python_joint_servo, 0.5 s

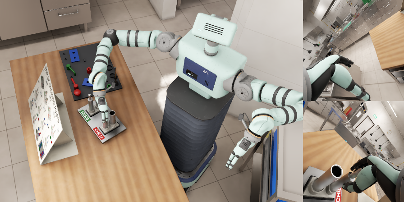R joints 43 75 -40 103 -96 50 143, 508 -265 136, 13 14 -98, 63 75 19, 39, tips 14 13 104, 18 65 106, 3 64 106. L joints 15 115 12 113 125 -80 56, 418 374 366, 0 0 -100, -100 0 0, 81, tips 13 10 103, 18 -89 104, 3 -90 105. Torso joints 287. Base. Camera 1137 425 1544, -49 -33 -81, -62 78 6
right.servo_j([0.748, 1.314, -0.694, 1.803, -1.673, 0.879, 2.505])
right.gripper.move(0.039)
right.move_thumb(0.014, 0.013, 0.104)
right.move_index(0.018, 0.065, 0.106)
right.move_middle(0.003, 0.064, 0.106)
left.servo_j([0.268, 2.000, 0.213, 1.975, 2.183, -1.401, 0.978])
left.gripper.move(0.081)
left.move_thumb(0.013, 0.010, 0.103)
left.move_index(0.018, -0.089, 0.104)
left.move_middle(0.003, -0.090, 0.105)
torso.move(0.287)
base.move(0.000, 0.000, 0.000)

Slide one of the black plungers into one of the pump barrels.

right.servo_j([0.659, 1.540, -0.504, 1.877, -1.334, 1.050, 2.168])
right.gripper.move(0.041)
right.move_thumb(0.013, 0.013, 0.104)
right.move_index(0.018, 0.067, 0.105)
right.move_middle(0.003, 0.066, 0.106)
left.servo_j([0.270, 1.998, 0.213, 1.976, 2.183, -1.404, 0.980])
